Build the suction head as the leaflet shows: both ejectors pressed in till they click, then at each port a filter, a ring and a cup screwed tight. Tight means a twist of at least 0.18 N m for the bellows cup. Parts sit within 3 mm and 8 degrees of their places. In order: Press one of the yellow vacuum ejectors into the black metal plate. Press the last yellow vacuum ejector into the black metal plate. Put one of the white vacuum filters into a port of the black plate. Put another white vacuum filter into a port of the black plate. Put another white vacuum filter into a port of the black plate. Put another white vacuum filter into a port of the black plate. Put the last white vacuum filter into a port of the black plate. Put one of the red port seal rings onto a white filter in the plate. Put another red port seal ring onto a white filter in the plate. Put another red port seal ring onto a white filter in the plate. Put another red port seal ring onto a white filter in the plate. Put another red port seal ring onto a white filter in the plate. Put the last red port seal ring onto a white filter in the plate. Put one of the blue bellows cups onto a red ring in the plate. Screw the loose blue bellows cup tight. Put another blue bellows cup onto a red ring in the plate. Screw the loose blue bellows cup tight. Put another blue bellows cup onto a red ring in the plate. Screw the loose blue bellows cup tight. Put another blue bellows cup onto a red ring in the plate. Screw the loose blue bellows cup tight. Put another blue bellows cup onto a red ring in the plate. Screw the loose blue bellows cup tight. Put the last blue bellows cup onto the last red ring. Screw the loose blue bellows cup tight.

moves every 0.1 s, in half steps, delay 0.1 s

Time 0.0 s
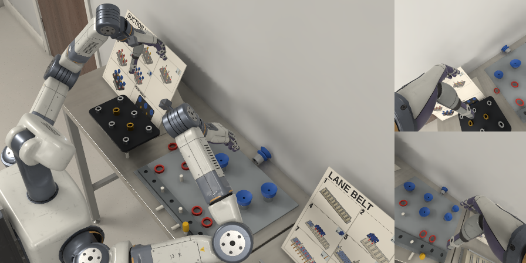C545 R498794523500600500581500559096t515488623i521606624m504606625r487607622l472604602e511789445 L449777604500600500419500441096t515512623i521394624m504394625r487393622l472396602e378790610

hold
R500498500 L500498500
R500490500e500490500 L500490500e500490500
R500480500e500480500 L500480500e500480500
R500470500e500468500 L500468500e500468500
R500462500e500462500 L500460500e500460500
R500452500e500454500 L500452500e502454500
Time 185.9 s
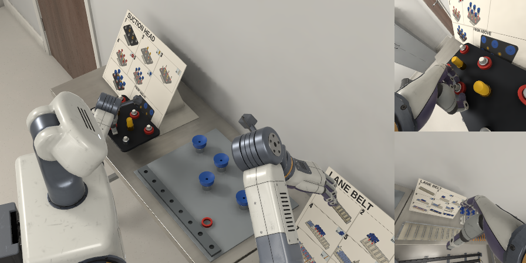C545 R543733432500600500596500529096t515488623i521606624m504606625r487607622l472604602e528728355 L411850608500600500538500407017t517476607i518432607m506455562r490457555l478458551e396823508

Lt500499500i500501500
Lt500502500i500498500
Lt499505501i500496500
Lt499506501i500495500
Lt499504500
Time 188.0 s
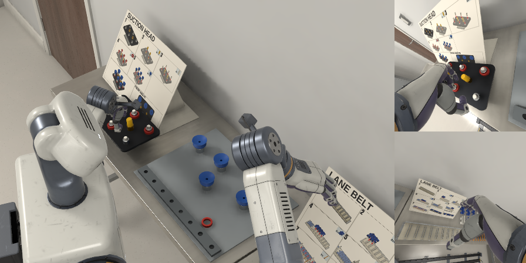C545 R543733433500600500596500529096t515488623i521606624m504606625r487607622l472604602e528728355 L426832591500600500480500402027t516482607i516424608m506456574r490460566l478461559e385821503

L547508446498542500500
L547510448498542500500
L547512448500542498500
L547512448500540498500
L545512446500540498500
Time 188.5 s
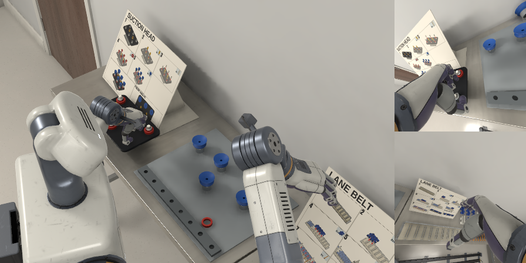C545 R543733433500600500596500529096t515488623i521606624m504606625r487607622l472604602e528728355 L438834577499600500445500416027t516482607i516424608m506456574r490460566l478461559e380821498

L545512446498540500500
L547512446498542500500
L547512448500542500500
L547512448500542498500
L547512448498540498500
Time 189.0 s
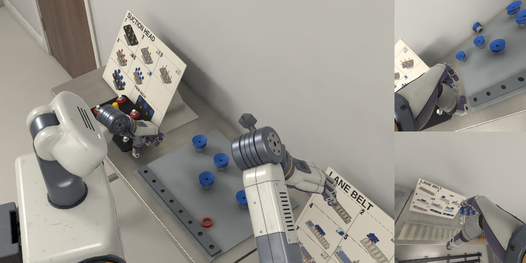C545 R543733433500600500596500529096t515488623i521606624m504606625r487607622l472604602e528728355 L449837564499600500421499439027t516482607i516424608m506456574r490460566l478461559e377819497

L547512448498540500500
L545512448500540500500
L545512446500540498500
L547510446500540498500
L549510445498542500500
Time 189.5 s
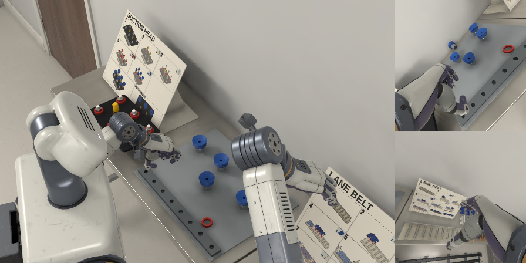C545 R543733433500600500596500529096t515488623i521606624m504606625r487607622l472604602e528728355 L462840549500600500403500474027t516482607i516424608m506456574r490460566l478461559e375817501

L547512448498542500500
L545514448500540500500
L545512448500540498500e521504525
L547512446498542498500e529504527
L547512448498542500500
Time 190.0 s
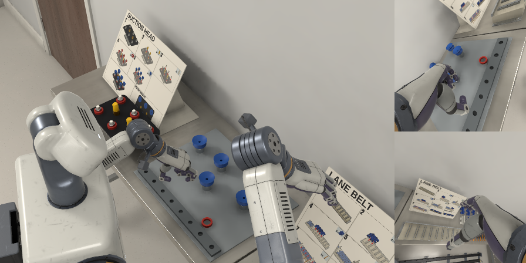C545 R543733433500600500596500529096t515488623i521606624m504606625r487607622l472604602e528728355 L473843537500600500400500507027t516482607i516424608m506456574r490460566l478461559e378817507

L547514448500540500500
L547516448500540500500
L545518448498540500500
L545520450498540500500
L543526450500542498500
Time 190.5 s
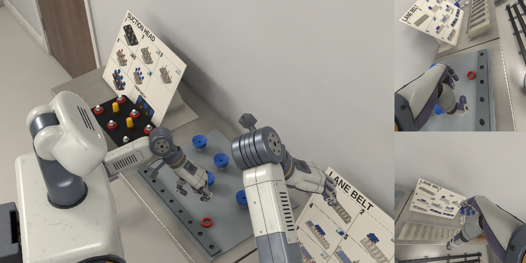C545 R543733433500600500596500529096t515488623i521606624m504606625r487607622l472604602e528728355 L486848522499600500411499545027t516482607i516424608m506456574r490460566l478461559e390818517

L542532452500540498500e551510513
L536536458500536498500e546510508
L525536471498528500500e534506502
L513530485500518500500e518502501
hold
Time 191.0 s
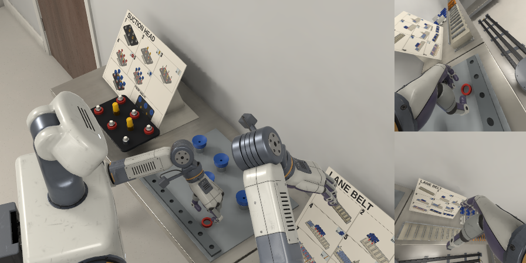C545 R543733433500600500596500529096t515488623i521606624m504606625r487607622l472604602e528728355 L494856513499600500427499569027t516482607i516424608m506456574r490460566l478461559e400820519

hold
L500500500
hold
L500502500
L500514500
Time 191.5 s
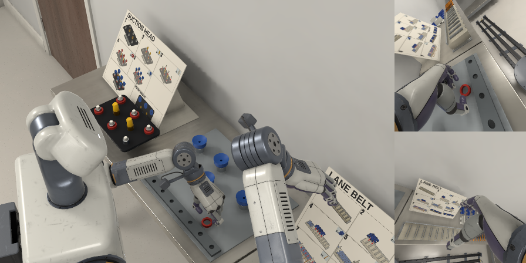C545 R543733433500600500596500529096t515488623i521606624m504606625r487607622l472604602e528728355 L494857513500600501428499569027t516482607i516424608m506456574r490460566l478461559e400820519

L498530500498500500500t500496500i500505500
L498536500t501492500
L500534500t500497499i500503499m500500499r500500499
L500522500t501493500i501505500m499500500r500500501
Lt501494500i501505500m499500500
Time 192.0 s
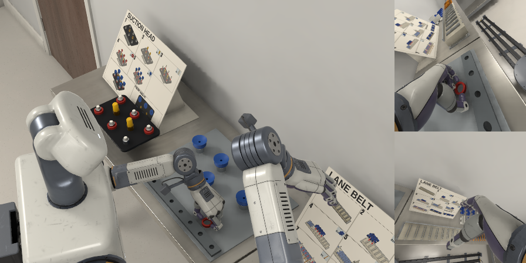C545 R543733433500600500596500529096t515488623i521606624m504606625r487607622l472604602e528728355 L494864513500600500428500569019t517477606i517429607m506456574r490460565l478461559e400821518

Lr500500501
Lt499504500i500501500m501500500
Lt499502498i500503498m501500498r500499498l501499499
L500502502500498500500t500499498i501505498m501500497r500500497l501499497
L494482506500494500500m500500497
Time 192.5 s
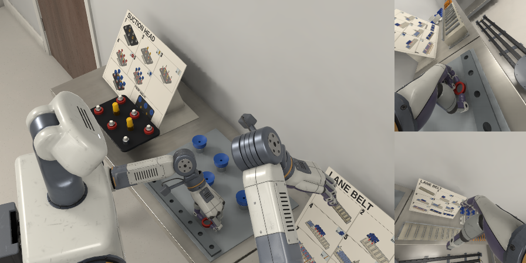C545 R543733433500600500596500529096t515488623i521606624m504606625r487607622l472604602e528728355 L494864513500600500428500569019t516477606i517431607m506456573r490460565l479461559e400821518

L487456515500486500500t501494499i501505499m500500497r500500497
L468442536500476500500i500506499m500500497r500500497l500500498
L449446555500466500500t500494499m500500497l500500498e442486495
L434454571500462500500m500500497r500500497l500499498e431484488
L430464576500460500500i501506498m500500497l501499498
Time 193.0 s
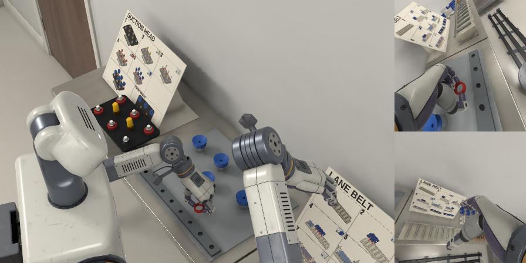C545 R543733433500600500596500529096t515488623i521606624m504606625r487607622l472604602e528728355 L484852524500600500414500550017t517476607i517432607m506456568r490460561l479460555e388818517

L430472578500460500500
L428476580500460500500m500500497r500499497l500499498
L428478580500462500500
L428480578500462502500e457486474
L426480580500460502500m500499498r500499498l500500499e465490474
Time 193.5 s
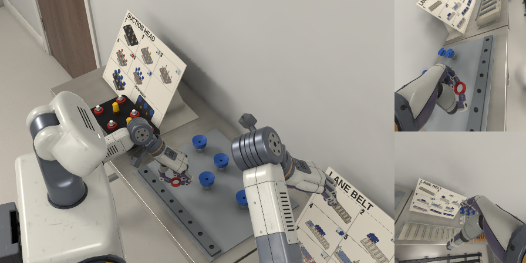C545 R543733433500600500596500529096t515488623i521606624m504606625r487607622l472604602e528728355 L466846544501600499402501518017t516476607i517432607m506456564r490459557l478458552e373813512

L428480578500460502500
L428480580502460500500
L428480582502460500500t501494497r500498499
L428482580500462502500
L428482580500460502500
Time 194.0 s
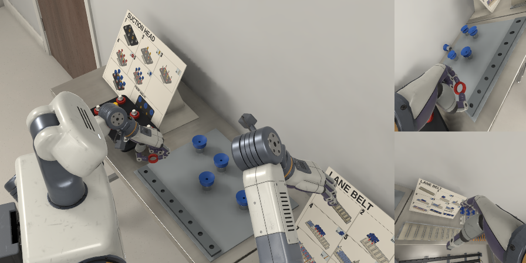C545 R543733433500600500596500529096t515488623i521606624m504606625r487607622l472604602e528728355 L447840564501600499402501482017t517476607i517432607m506455563r490457556l478459551e366810507

L428486580500462502500
L426490580502460500500
L428498580502460500500e502502498
L432512576500462500500e508506498
L453530554500472502500
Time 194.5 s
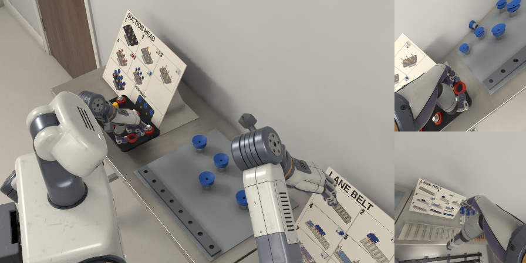C545 R543733433500600500596500529096t515488623i521606624m504606625r487607622l472604602e528728355 L430839583501600500412501452017t517475606i517432607m506455563r490457556l478459551e365809507

L473542529502484502500
L492532508502494502500
L498514500
hold
hold
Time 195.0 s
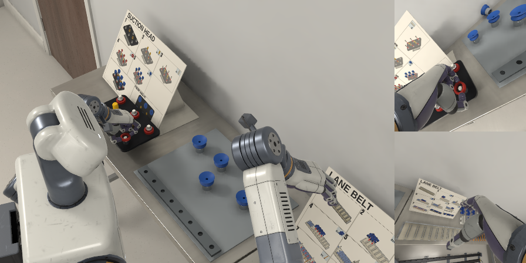C545 R543733432500600500596500529096t515488623i521606624m504606625r487607622l472604602e528728355 L425845588500600500418500443017t517475606i517432607m506455563r490457556l478459551e367810506

hold
L500502500
L502504502
L500506502
L500508500
L500510500
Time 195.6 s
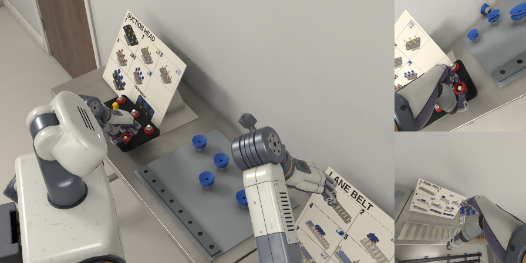C545 R543733433500600500596500529096t515488623i521606624m504606625r487607622l472604602e528728355 L425846589500600500418500443017t517475606i517432607m506455563r490457556l478459551e367811506

L500510500
L500508500
L500510500
L502510500
L500510500
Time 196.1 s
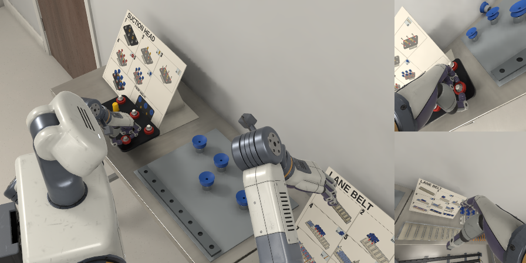C545 R543733433500600500596500529096t515488623i521606624m504606625r487607622l472604602e528728355 L425849589500600500418500443017t517475606i517432607m506455563r490457556l478459551e367811505

L500510500
L500510500
L500508500
hold
hold
hold
